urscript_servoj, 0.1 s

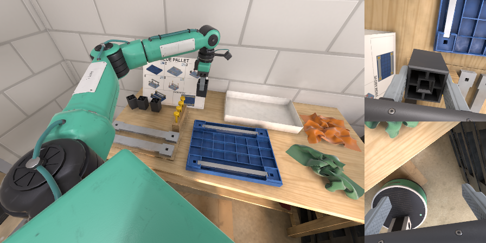R joints 91 64 -82 105 -87 99 -138, 549 -371 1045, 0 0 -100, 0 -100 0, 110. L joints 95 51 -88 83 93 -96 -33, 655 362 1044, -1 0 -100, -91 -41 1, 49. Torso joints 629. Base. Head 39 46. Camera 111 51 1422, 54 44 -72, 63 -78 0
servoj([1.5923, 1.1122, -1.4322, 1.8371, -1.5197, 1.7224, -2.4118]) # right
rq_move(0) # right
servoj([1.6522, 0.8824, -1.5351, 1.4559, 1.6160, -1.6809, -0.5682]) # left
rq_move(140) # left
set_torso([0.629])
set_base([0.000, 0.000, 0.0000])
set_head([0.6807, 0.7999])

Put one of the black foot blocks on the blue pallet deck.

servoj([1.5896, 1.1133, -1.4335, 1.8380, -1.5213, 1.7189, -2.4123]) # right
servoj([1.6404, 0.7810, -1.5508, 1.4294, 1.6139, -1.6515, -0.4854]) # left
rq_move(163) # left
set_torso([0.630])
set_base([0.000, 0.000, -0.0002])
